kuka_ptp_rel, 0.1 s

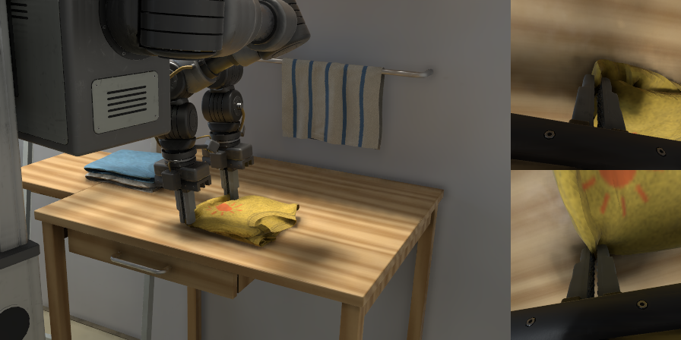R joints 86 -13 -121 102 -66 -14 20, 368 18 22, 9 -6 -99, 8 -99 6, 6. L joints 83 4 -113 80 -60 -5 -9, 530 34 23, 6 -9 -99, 8 -99 9, 6. Torso joints 738. Base. Camera -528 -834 524, 76 57 -31, 61 -79 3

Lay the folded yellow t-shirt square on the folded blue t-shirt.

R: PTP_REL {A1 0.41, A2 -0.07, A3 0.53, A4 0.19, A5 -0.10, A6 0.19, A7 0.35}
L: PTP_REL {A1 0.37, A2 0.76, A3 0.20, A4 1.00, A5 0.10, A6 -0.16, A7 -0.16}
